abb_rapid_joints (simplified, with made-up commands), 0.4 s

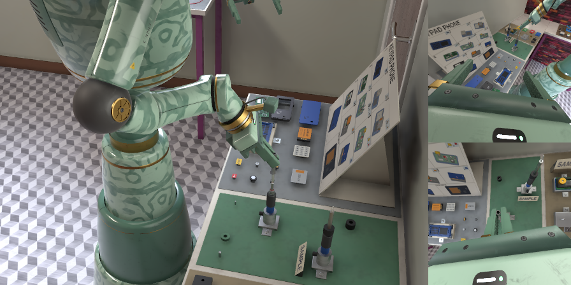R joints -45 26 -10 123 -7 -63 -96, 205 -335 196, 53 -28 -80, -47 -89 0, 8. L joints 27 23 -26 67 129 -102 111, 428 120 306, -14 -90 -41, -97 21 -13, 110. Torso joints 659. Base. Camera -324 -1104 952, 36 71 -61, 89 -45 0
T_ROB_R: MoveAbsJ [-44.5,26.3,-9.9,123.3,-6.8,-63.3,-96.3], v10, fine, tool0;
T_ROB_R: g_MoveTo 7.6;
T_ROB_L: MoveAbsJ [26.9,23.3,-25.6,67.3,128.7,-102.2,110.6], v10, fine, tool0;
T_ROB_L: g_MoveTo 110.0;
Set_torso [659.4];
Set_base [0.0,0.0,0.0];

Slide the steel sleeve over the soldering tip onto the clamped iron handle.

T_ROB_R: MoveAbsJ [-44.2,26.7,-9.8,123.1,-6.0,-63.4,-96.4], v10, fine, tool0;
T_ROB_R: g_MoveTo 0.2;
